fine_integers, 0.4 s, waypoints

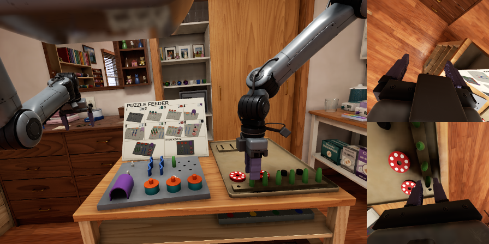R 187 -339 62, 0 0 -100, -100 9 0, 28. L 543 326 193, 28 8 -96, 30 -95 0, 94. Base. Camera -300 -103 361, 97 -6 -23, -8 -99 -8
18707,-33880,6244,-21216,23134,3,2846,54251,32573,19330,-30314,-4640,-4604,9400,0,0,0

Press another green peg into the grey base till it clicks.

18757,-33875,3434,-21232,23099,-6,2846,54238,32613,19349,-30317,-4640,-4606,9400,5,5,0
